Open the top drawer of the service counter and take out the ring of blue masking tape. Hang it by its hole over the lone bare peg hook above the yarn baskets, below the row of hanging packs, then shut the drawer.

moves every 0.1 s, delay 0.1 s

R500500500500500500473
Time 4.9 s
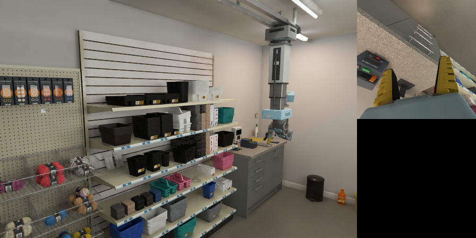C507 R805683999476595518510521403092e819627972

R506503513504500502500
R517508532509500505500
R525513540513500506500
R525516539515499507500
R523522532516499507500
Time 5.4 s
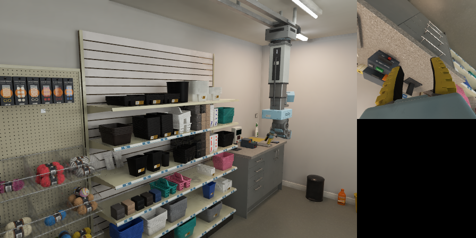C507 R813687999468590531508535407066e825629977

R523528525517499507500
R519535513517498507500e516538491
R513537502516498505500e511549481
R509535495515498503500
R504531489513498502500
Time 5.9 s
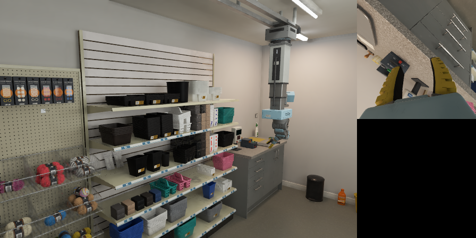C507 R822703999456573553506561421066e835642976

R499528485511498500500
R498526483510498499500
R496524483510498499500
R494523480509498498500
R491523476509498497500
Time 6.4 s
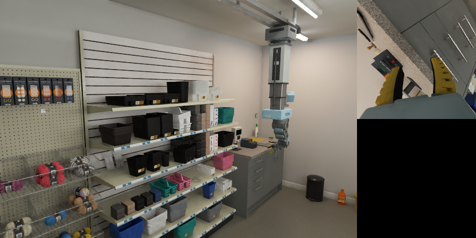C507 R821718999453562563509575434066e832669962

R489523475509498497500
R487522474509499496500
R483520473509499494500e472540465
R479519471509499493500e473538462
R477516470509499492500e474534458
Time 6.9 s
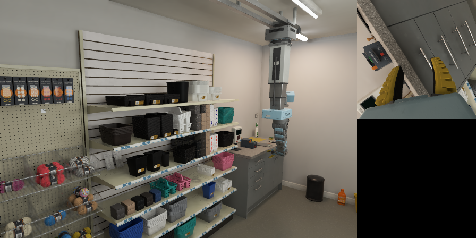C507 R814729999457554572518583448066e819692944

R474515469509498490500e473530456
R468512469509499488500e468526455
R465509469508499487500e462522455
R473505476506499490500e471514467
R488501491
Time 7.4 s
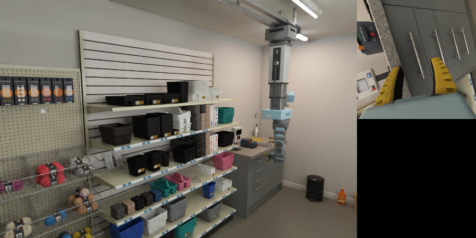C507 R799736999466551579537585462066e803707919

hold
hold
hold
hold
R499501503500500500465
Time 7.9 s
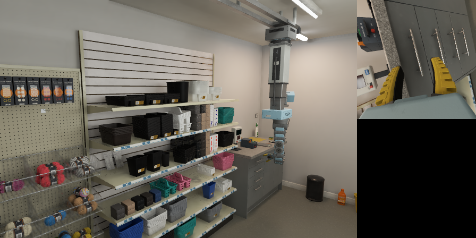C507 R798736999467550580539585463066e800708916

R494511519
R489522535
R486524541501501500500
R487524537
R488522532
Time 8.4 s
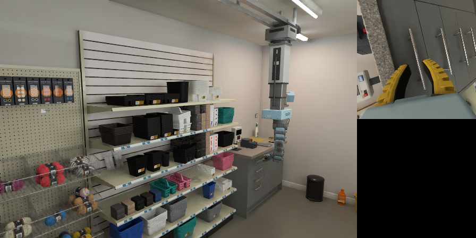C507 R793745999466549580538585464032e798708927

R489518529
R491517522
R494512518
R495507510
hold
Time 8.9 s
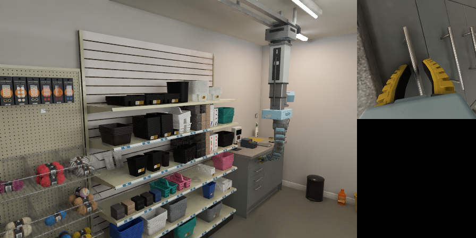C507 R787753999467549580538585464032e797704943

hold
hold
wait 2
R501500501
hold
hold
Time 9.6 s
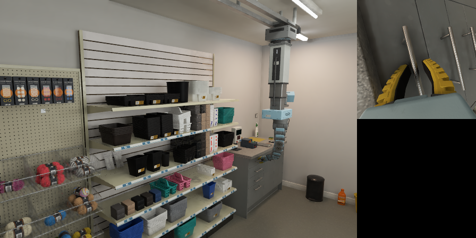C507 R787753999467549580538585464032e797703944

hold
R500500500500500500468
hold
hold
hold
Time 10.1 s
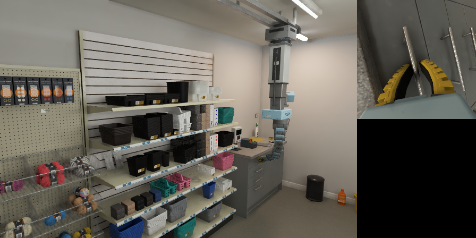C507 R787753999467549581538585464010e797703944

hold
hold
R502499498
R508499491499500499500
R517500483
